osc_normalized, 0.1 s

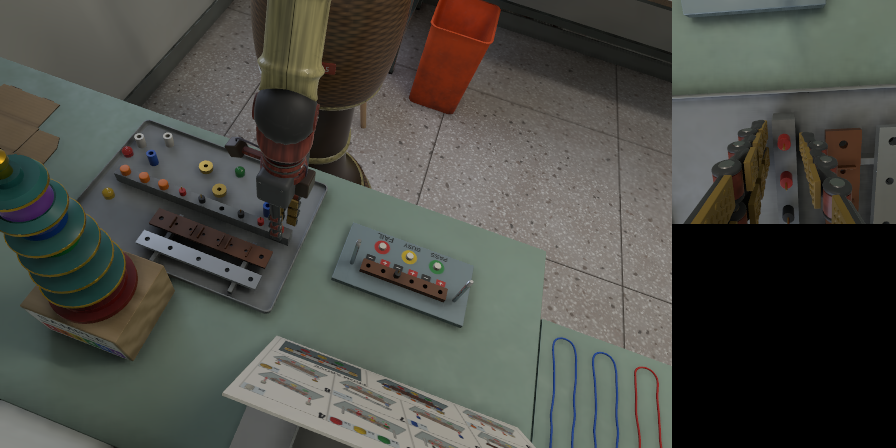R 596 -39 57, -1 0 -100, 96 -29 -1, 28. Base. Camera 1016 -1 743, -53 8 -84, -6 99 13

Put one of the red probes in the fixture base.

[0.000, 0.000, -0.008, 0.000, 0.000, 0.000, 0.57, 0.000, 0.000, 0.000]
